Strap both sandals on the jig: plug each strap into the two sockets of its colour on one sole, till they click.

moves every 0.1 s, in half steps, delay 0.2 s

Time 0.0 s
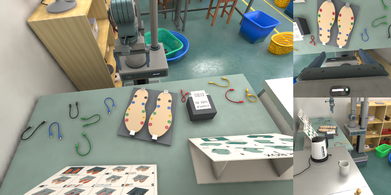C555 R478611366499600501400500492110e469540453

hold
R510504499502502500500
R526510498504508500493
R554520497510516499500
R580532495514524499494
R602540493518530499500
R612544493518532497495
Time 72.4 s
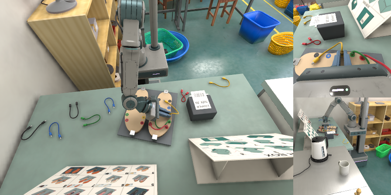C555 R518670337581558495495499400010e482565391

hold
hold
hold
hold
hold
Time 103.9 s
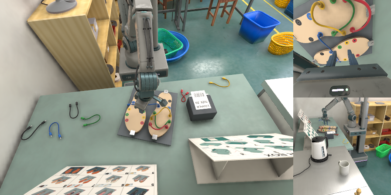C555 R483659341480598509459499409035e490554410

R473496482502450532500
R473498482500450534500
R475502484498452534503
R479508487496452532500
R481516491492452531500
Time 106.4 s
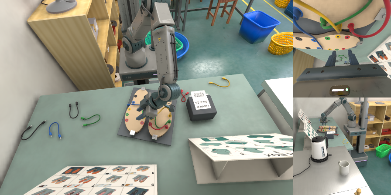C555 R477659334438578504492499400038e505564404

R518486499495558484500
R520486499493556484500
R518486501491558487500
R518484501489558487500
R518486501489558489500
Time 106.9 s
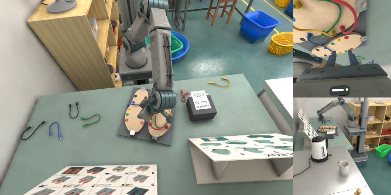C555 R482656334458587527445500416038e502567397

R518484501487556489500
R518484501487558491500
R520484501485558491500
R520486499486558493500
R520486501484556495500
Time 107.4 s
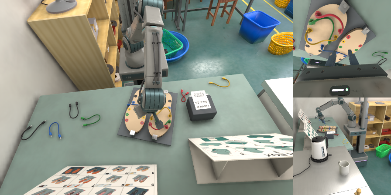C555 R487652334482593532412499453038e498565397

R518486501484556497500e502480528
R518486501484556499500e506480530
R518488501486552499500e506482530
R514490501490540501500
R508492499494526500500
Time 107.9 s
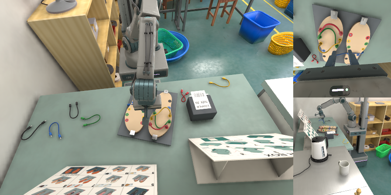C555 R492649334500597523400500501038e497561403

R504496500496512500500
hold
hold
R500500500500500500500
hold
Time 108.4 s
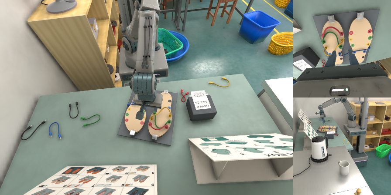C555 R494647334504599516403500522038e498558407

hold
R484500507
R467500514
R435500524
R414500534
R398500541
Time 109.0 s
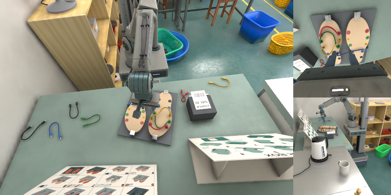C555 R489647336504599516403500522038e496557407

R393500545
R395500543
R402500540
R426500529
R449500521500500502500
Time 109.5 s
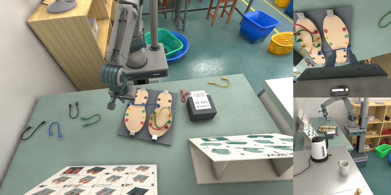C555 R464647346504599516403501522038e486552412

R477500510
R492500505
hold
hold
hold
R500502502500492500500
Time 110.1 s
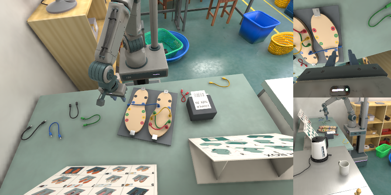C555 R455647350504599516403500522038e482551414

R502508504498482500500
R505514510496468500500
R507520514494456500500e503494516
R507526516494448500500
R507528516494446500500
R507526518492444501500
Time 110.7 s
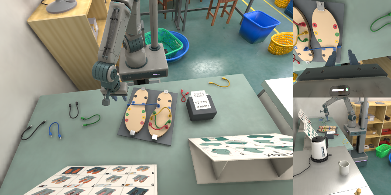C555 R456650352501599515400500503038e482550416

R507526518492444499500
R509526517494444498500
R507526516494444498500
R507526516494442496500
R507526516494444496500
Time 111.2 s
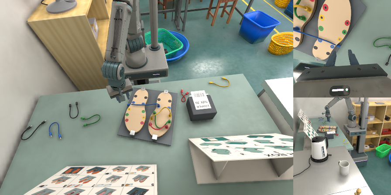C555 R458657356496600508410500456038e480548420

R505530514496444496500
R505530510496444496500
R500530504496446494500
R500528500496450494500
R500522500498460496500
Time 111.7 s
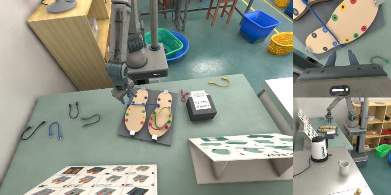C555 R460664359497600502442500418038e477547422

R500514500498472498500
R500508500
R500502500500496500500
hold
hold
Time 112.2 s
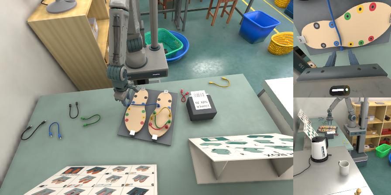C555 R460669359500600499469499405038e475547420

hold
R500502500500502500491
R500506500500504500500
R500510500500508500500
R498510500500512500500
R498512502500514500500
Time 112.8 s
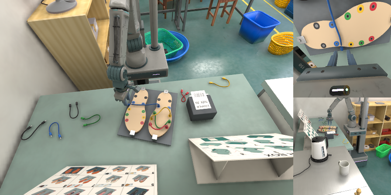C555 R460669359500600500469500405029e475548419

R498512502500512500500
R500512500500512500500
R500512500500512500500
R498512502500512500500
R498512502500512500500
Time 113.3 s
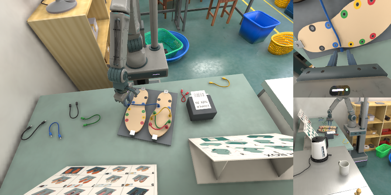C555 R460672360500600500459499409029e476549417

R498512500500512500500
R498512500500512500500
R498512500500512498500
R502510500500508498500
R504510500
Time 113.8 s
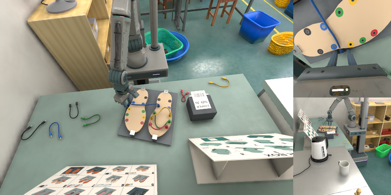C555 R459675360500600500450499414029e477550415

R506510498
R504510498
R500500500500500500471
hold
hold
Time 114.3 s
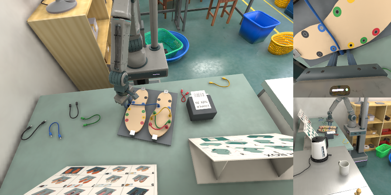C555 R460677360500600500446500416029e477550413

hold
hold
hold
R500490500
R500480500
R504466502500500502500
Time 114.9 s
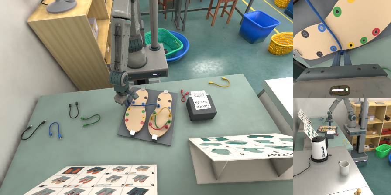C555 R460677360500600500446500416010e477550413

R508458505504500506500
R521460515511502513500
R534472526518506523500
R546486535524508535500
R551496541527508540500
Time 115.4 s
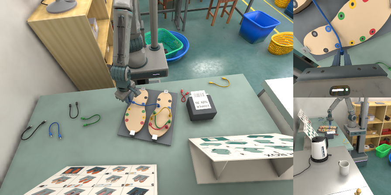C555 R462669362494600504446500416010e478548420

R551502543529508542500
R547504541529508538500
R538508532524506531500
R525514520515504519500
R513516511507504510500
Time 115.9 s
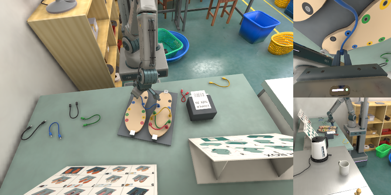C555 R474668371463589527440500420010e494552418

R504514504
hold
R500504500500500500516
R500500500
hold
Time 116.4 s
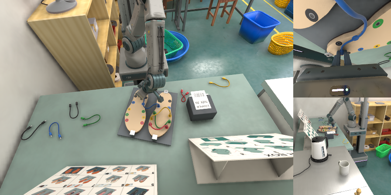C555 R477671373458585532438499421010e500556414

hold
hold
hold
hold
hold
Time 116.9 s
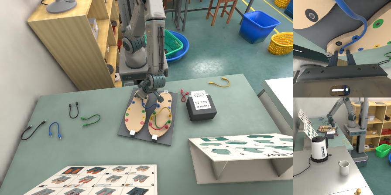C555 R477671373458585532438499421026e501556414

R500492500
R500480500502500500503
R504468498504500504500e503496512
R506466496509500509509
R515474489515500521500
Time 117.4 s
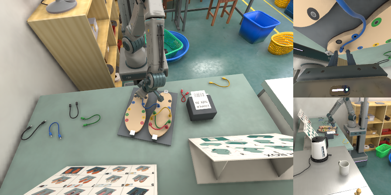C555 R477668373458585533438500421029e500555415

R519486485522500529503
R519496485522500527500
R513500491517500521500
R506500496
hold
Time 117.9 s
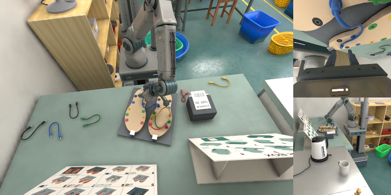C555 R481663370444570544438500421038e508561410

R500500500500500500500
hold
hold
R500500500500500500496
R498504502500506500500
R496508502502514502500
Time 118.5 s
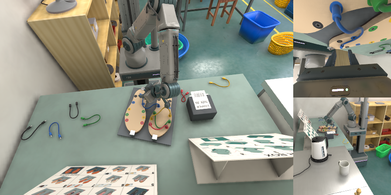C555 R481663370441567546439500421038e511564408

R494510502502518502500
R494510502502518502492
R494510504500516502500
R494510504502516502500
R496510504502518500500
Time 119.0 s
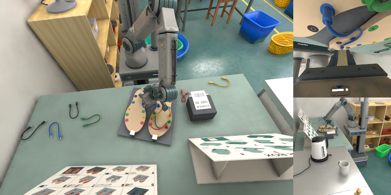C555 R481665370446566552431500428026e511567404

R496510504502518500500
R496510502500518502500
R494510502502516502500
R496510504502512500500
R496508504
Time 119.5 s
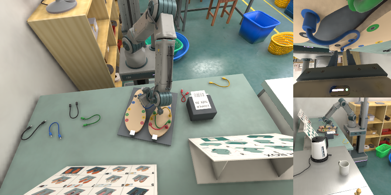C555 R480668371453565560421500439026e511569400

R496508504500502500500
R496510502
R498510502
R500500500
hold
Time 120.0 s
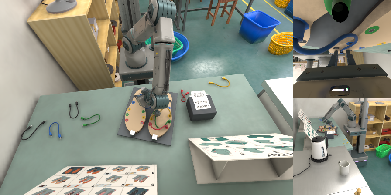C555 R478670372457564564417500444026e510571398

hold
hold
hold
hold
R502500500500500500474
hold
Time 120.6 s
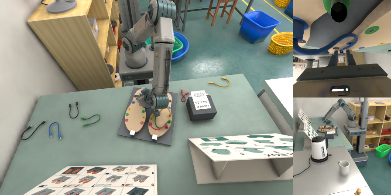C555 R479670372457564563417500444026e510571398

hold
hold
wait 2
R502492496
R508482493498502498500
R517472489492506495500
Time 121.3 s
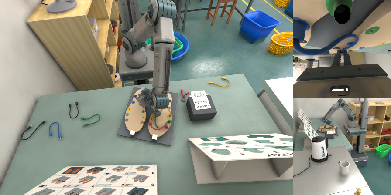C555 R479670372457564563417500444010e510571398

R527466486483512489500
R535468482473520484500
R539474481463528480500
R541480481457530479500
R541482483453532479500
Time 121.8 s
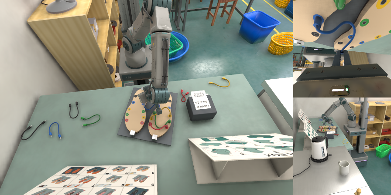C555 R485663369469576557412500452010e506565403

R543484481451532481500
R543488479451532485500
R543494477451532487500
R543496477449534489500
R543498477449534493500
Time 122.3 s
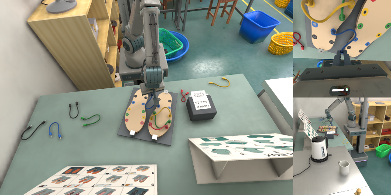C555 R495660364494596526402500478010e496552418

R543498477448532497500
R542500475448532501500
R540500475448532501500e515492549
R540504475450532505500
R540508475452532507500
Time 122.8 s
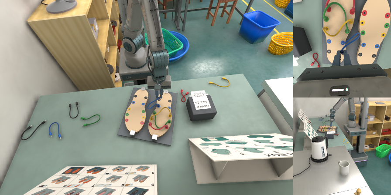C555 R506659358498598482400499507010e490546433

R540510475453532511500
R538508473453530513500
R533512478461524513500
R523518482471518510500
R509520489482512505500
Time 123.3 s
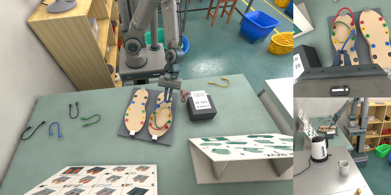C555 R515661351481583447405499533010e514552446

R504518496
R500512500
hold
hold
hold
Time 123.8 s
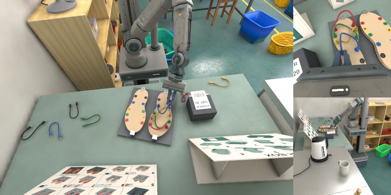C555 R518665349475576440408500539010e532564453

hold
R500502500
R500506500
R500510498
R500512498
R500510498
R500510500
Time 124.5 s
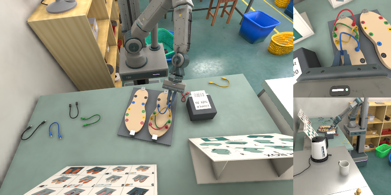C555 R518666349475576440408500539010e532565452

R500510500
R500512500
R500514500
R500516502
R500518502
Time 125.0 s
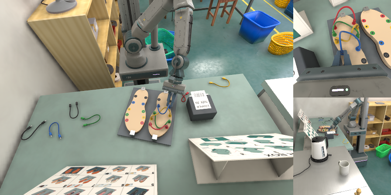C555 R518668349475575439408500539010e534566451

R500520502
R500520502
R500522502
R500528502
R500532502
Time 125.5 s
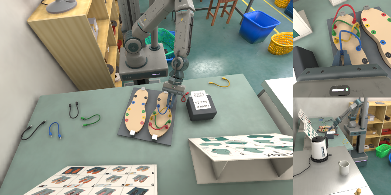C555 R518670349474575439408500539010e536568451

R502502498500500500500
R500502500504500500500
R500502500504500498500
hold
hold
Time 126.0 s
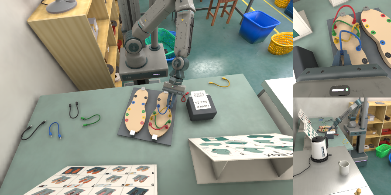C555 R518670349473574439408499539010e536569452

hold
R502502502500500500513
R500502502502500498500
hold
R498502502
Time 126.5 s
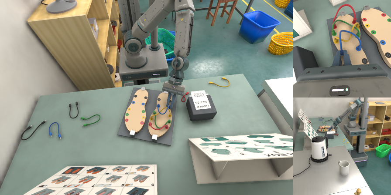C555 R518670349474575439408500539012e536568451

hold
R500498504
R503490508
R507478518504500500500
R514470527508498497505
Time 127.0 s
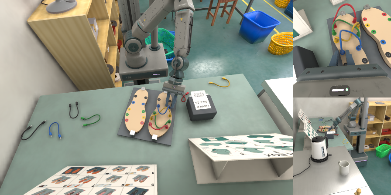C555 R518670349475575439408500539023e535567451

R527472544516494493500
R540484560527490488508
R553496573539488485500
R557502578545486485505
R561504582549484485500
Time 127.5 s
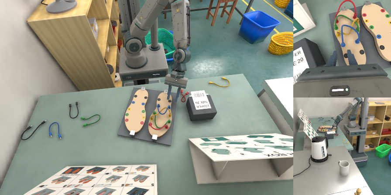C555 R523665358480583447407500535033e523558454

R561506582549484485500
R553514571547486487500
R542526555543486489500
R526532532536490492500
R511530515526494492503
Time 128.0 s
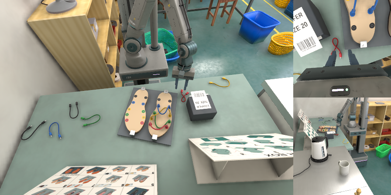C555 R537666377496598482403500524038e506549444

R502520504514496495500
hold
hold
hold
hold
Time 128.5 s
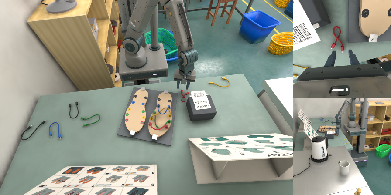C555 R541672382501600501402501518041e509551436

hold
R500502500500500500489
R500504500500502502500
R498508500
R498512500500502502500
R496512500500504502492
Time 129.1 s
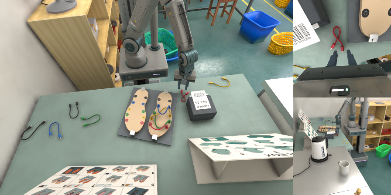C555 R541672382500600501402500519030e509552436

R498512500
R498512500498504500500
R498512500
R498512500
R500512500500502500500
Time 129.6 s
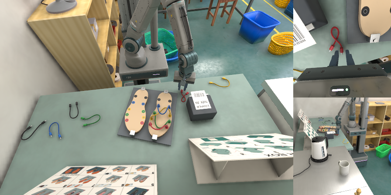C555 R540676382499600500402499522022e511553435

R498512500500504500500
R500512500
R498510498
R500510496
R498508496
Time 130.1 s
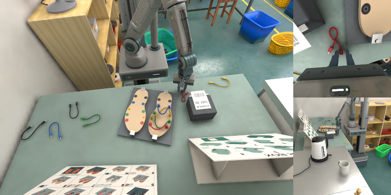C555 R540679382499600500403499524022e513554434

R498508496
R498508494
R500500500
hold
hold
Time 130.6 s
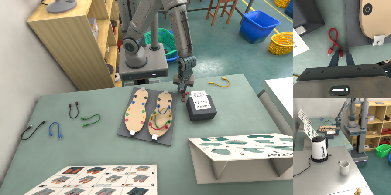C555 R540680381499600500403499523022e514555433

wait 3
R502498498
hold
hold
R502500500500500500478
hold
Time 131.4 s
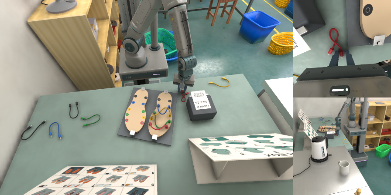C555 R540680381499600500403499524022e514555433

hold
hold
hold
hold
hold
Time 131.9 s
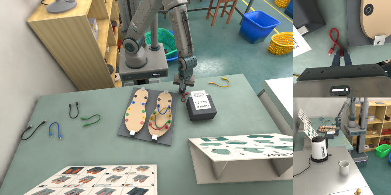C555 R540680381499600500403499524011e514555433

hold
R502496502500506500500
R504490502500514498500
R508480503500524498500
R510472505500534500500
R518466507500544500500
R525466510500552500500
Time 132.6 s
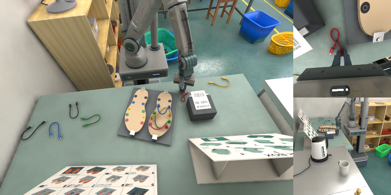C555 R541678381500600500405500532010e514554434

R529474512500556500500
R533484514500558500500
R535502514502558500500
R535514514502556500500
R531526512502550500500
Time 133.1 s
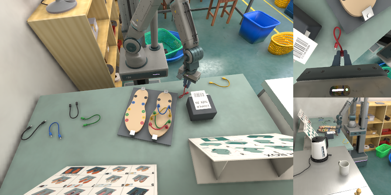C555 R547671384500600500428500570010e515554441

R525532510500544500500
R516532505500532500500e537524510
R510526503500522500500
R504518502
R500512500500504500500
